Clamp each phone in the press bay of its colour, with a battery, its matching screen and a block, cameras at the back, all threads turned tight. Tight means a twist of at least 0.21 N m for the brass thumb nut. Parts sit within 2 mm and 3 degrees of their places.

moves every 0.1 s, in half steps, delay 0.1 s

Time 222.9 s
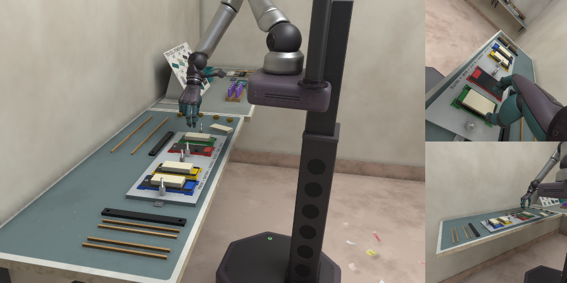C523 R483622584500600500478500402054t515512624i524582626m506581625r490541566l478539559e532499636

R563500599498528500500
R577504619498538500500
R583510630498546500500
R586522632500548500500e628510517
R583534628500546500500e613520516
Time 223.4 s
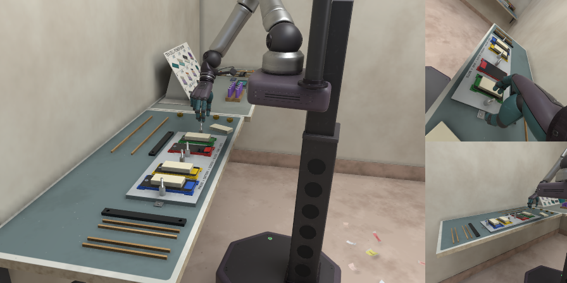C523 R496623604500600498458498409056t515512624i524582626m506582625r490541566l478539559e556499641

R570550606500534500500
R553562579500522500500
R531558545
R517546521
hold
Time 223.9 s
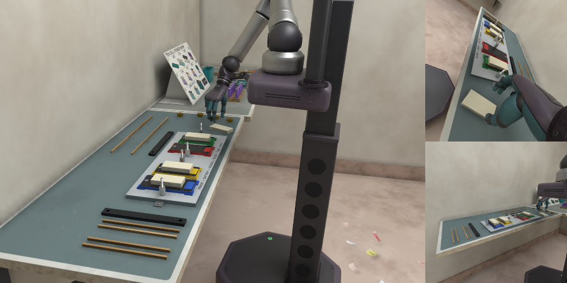C523 R507633622499600498441498419056t515511624i524582626m506582625r490541566l478539559e567507645

hold
hold
hold
R500500498
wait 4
R500498498
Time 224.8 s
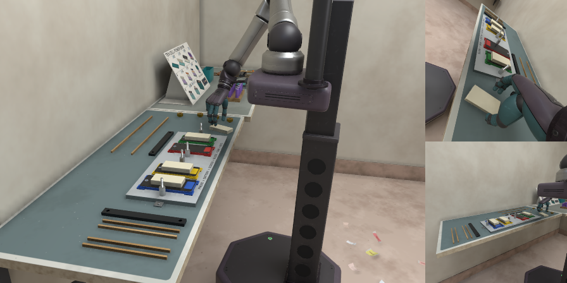C523 R507635622499600498441498419056t515511624i524582626m506582625r490541566l478539559e567509646

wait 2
R500516498502500500500
R499532496
R499538496502502500500
R500534498
R500522498
R502514498
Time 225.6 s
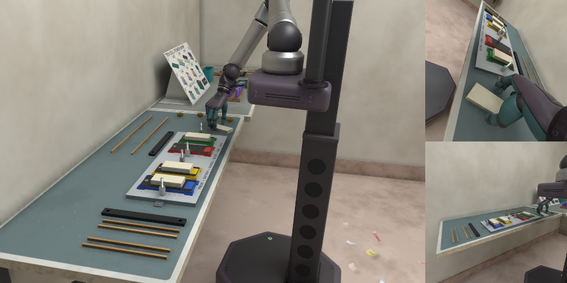C523 R507641622500600499440499420056t515511624i524582626m506582625r490541566l478539559e565514648

hold
hold
hold
hold
Rt500505500i500496500m500495500
hold
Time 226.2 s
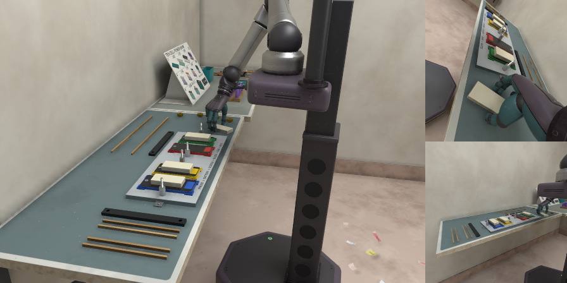C523 R507642622500600499440499420054t515512624i524582626m506581625r490541566l478539559e565514648

Rt500505500i500495500m500495500
Rt500504500i500494500m500495500
Rt500504500i500494500m500495500
Rt500504500i500493500m500495500
Rt500501500i500498500m500499500
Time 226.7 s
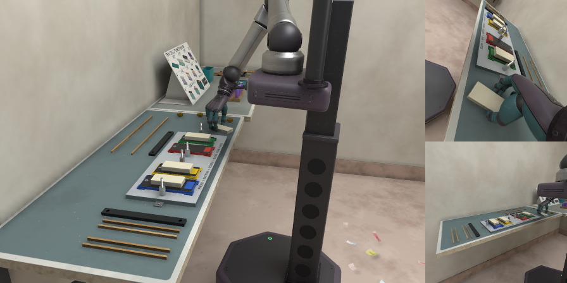C523 R507642622499600499440499420041t515517625i524574626m506574626r490541566l478539559e565514648

R500500500t501507499i499497499m500498499r500500499l500500499
Rt501513497i499495498m500496498r500500497l501500497
Rt501516497i499493498m500494498
Rt501514497r500500497l501501497
Rt501514498i499491499m500492499r500500497
Rl500500498
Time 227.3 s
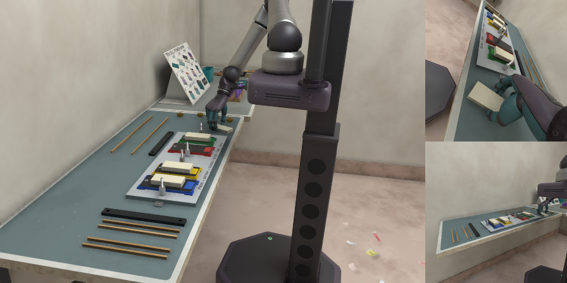C523 R507642622500600499440499420040t515519624i524574625m506574625r490540563l479539556e565515648

Rm500493498r500500497l500500498
hold
Rt501515497r500501497l500501498
hold
R502488498
R502468498r499501498l500501499
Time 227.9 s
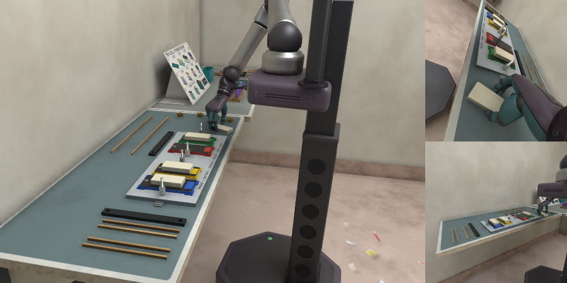C523 R507642622500600499440499420039t515519624i524573626m507573625r491541558l479540552e565514648

R498440488500498500500
R491414475502494500500
R477404448500488500500
R461408416500480500500
R449428388500474500500
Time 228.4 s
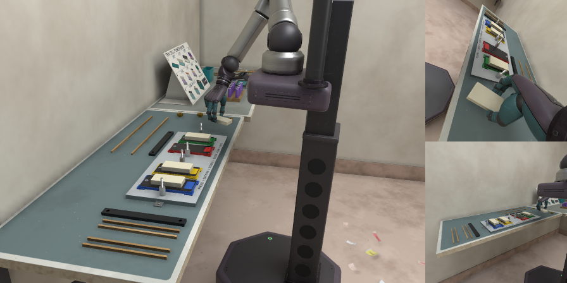C523 R504627616499600500444499417039t515519624i524573626m507573625r490542556l478541551e564501643

R441450369500472500500e409456472
R437468360500470500500e391474475
R434482356500470500500
R434494354500470500500
R434502354500470500500
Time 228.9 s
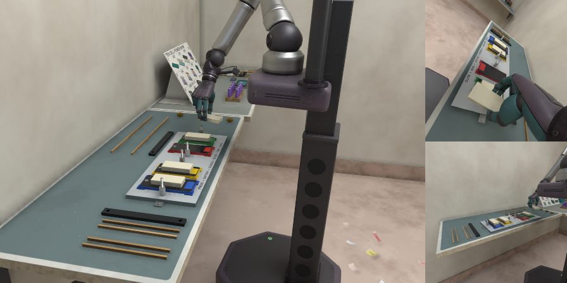C523 R492621590500600500462500407039t515519624i524573626m507573625r490542556l478541551e543496637

R434514354500472500500
R435526358500474500500
R444542377498480500500
R458558404
R475560438498494502500
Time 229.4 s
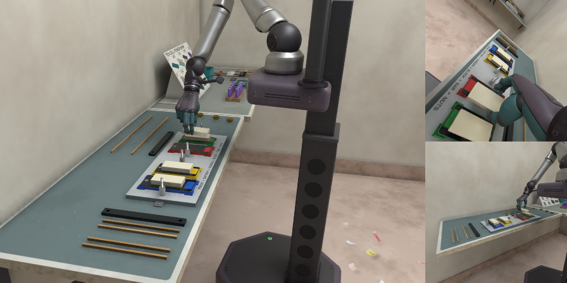C523 R479627564500600500478500403039t515519624i524573626m507573625r490542556l478541551e516503630

R487550468
R497532486
R499518496
R502506500500500500500
R502502500
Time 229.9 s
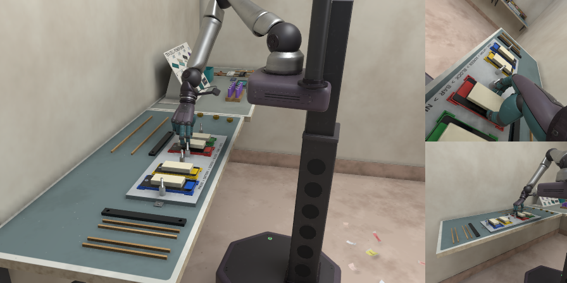C523 R478634560500600500478500402039t515519624i524573626m507573625r490542556l478541551e510510630

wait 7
R502498502
hold
hold
hold
R502498500
hold
hold
hold
R502506498
R499512496500502500500
R499514496
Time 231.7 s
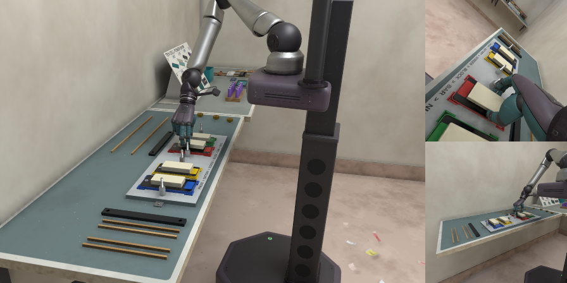C523 R478635560500600500478500402039t515519624i524573626m507573625r490542556l478541551e510511630

R500512498
hold
hold
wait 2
R500496502
R500494502500502500500
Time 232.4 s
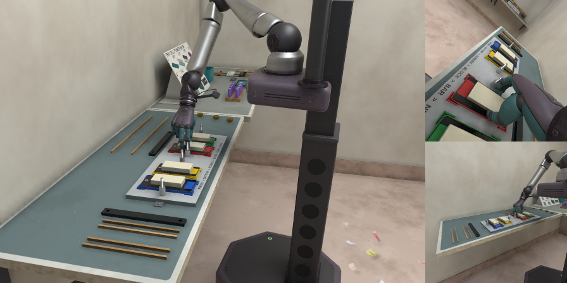C523 R477636560500600500478500403039t515519624i524573626m507573625r490542556l478541551e509513630

hold
R502496502
R502500502
R502504500
hold
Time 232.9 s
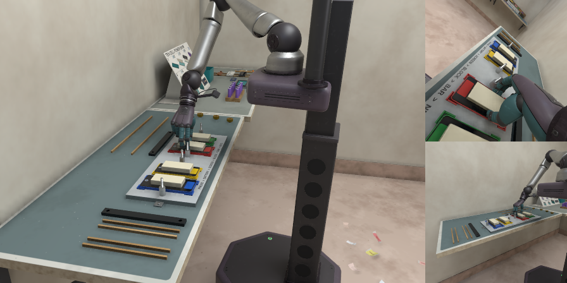C523 R477636560500600500477500403039t515519624i524573626m507573625r490542556l478541551e509512630

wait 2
R502502500t501512498i500495499m499495499r500501500
Rt500504500i500498500m500498500
Rt500499500i500501500m500501500r500499500
Rt500497500i500503500m500503500r500499500
Rt500495500i500505500m500505500
Rt500495500i500507500m500506500r500498502l500499501
Rt500498500r500499506l501498506
